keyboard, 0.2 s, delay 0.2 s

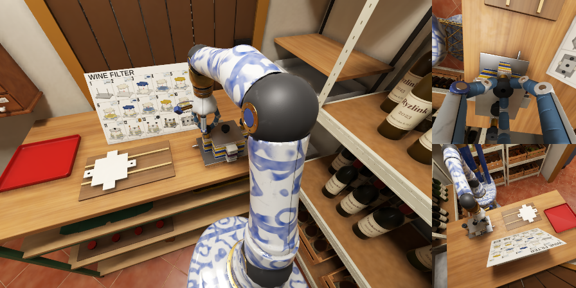R -39 450 488, 1 100 0, 3 0 100, 27, tips 0 -21 144, 16 10 144, -20 12 145. Base. Camera 594, 0 74 67, 100 0 0

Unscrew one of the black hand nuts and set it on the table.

> d1 k1 q25 x15
